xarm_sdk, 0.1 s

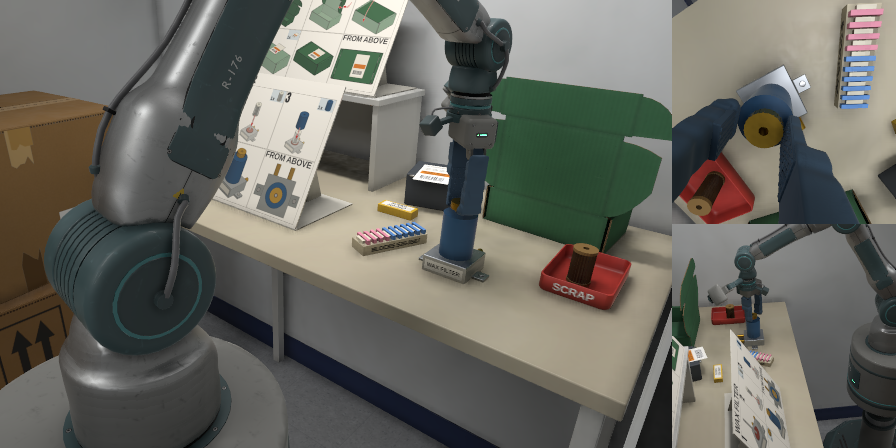R 578 -96 123, -1 -1 -100, 71 71 -1, 42. Camera -201 -416 432, 74 54 -41, 60 -80 3
arm.set_servo_cartesian([577.6, -96.0, 122.7, -179.6, 0.0, 134.9])
arm.set_gripper_position(399)

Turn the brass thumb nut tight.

arm.set_servo_cartesian([568.8, -90.7, 123.5, -179.7, -0.5, 165.9])
